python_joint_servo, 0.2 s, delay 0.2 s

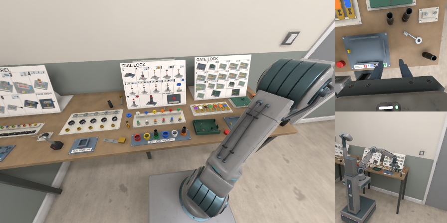R joints 47 28 -21 87 17 66 -72, 342 -470 96, 10 1 -99, 1 -100 -1, 44. Torso joints 400. Base. Head -7 46. Camera 3 141 562, 69 -8 -72, -11 -99 0
arm.servo_j([0.815, 0.482, -0.360, 1.523, 0.290, 1.143, -1.260])
arm.gripper.move(0.044)
torso.move(0.400)
base.move(0.000, 0.000, 0.000)
head.move(-0.115, 0.808)

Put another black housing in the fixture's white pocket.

arm.servo_j([0.981, 0.724, -0.331, 1.119, 0.358, 1.298, -1.330])
head.move(-0.114, 0.808)
